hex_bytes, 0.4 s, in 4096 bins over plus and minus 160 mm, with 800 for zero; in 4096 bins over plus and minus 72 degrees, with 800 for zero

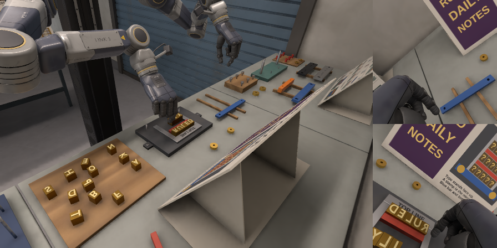R -47 379 555, 0 100 1, 70 0 -71, 14, tips 15 26 124, 16 68 125, 6 44 71, -10 41 64, -22 39 57. L 164 283 808, -2 100 3, -74 -3 67, 10, tips 15 -29 124, 15 -65 125, 6 -43 74, -10 -40 66, -21 -39 60. Base. Camera 1305, 3 59 81, 100 -5 0

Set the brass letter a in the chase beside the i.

3579E77F17FF8018AED928008008008008008008027FD81B8017F08168077FE82580B8017FD800800800E68800800800800800800800800800800800800800800800800800800
